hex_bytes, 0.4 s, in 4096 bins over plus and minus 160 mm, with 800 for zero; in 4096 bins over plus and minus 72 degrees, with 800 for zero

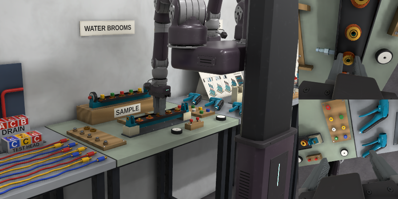R 309 223 1815, 0 100 0, 73 0 68, 94. L 47 425 1580, 0 100 1, 67 0 -74, 25. Base. Camera 1298, 0 23 97, 100 0 0

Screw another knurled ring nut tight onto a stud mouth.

80080080080080080000080080080080180094AD41800800800
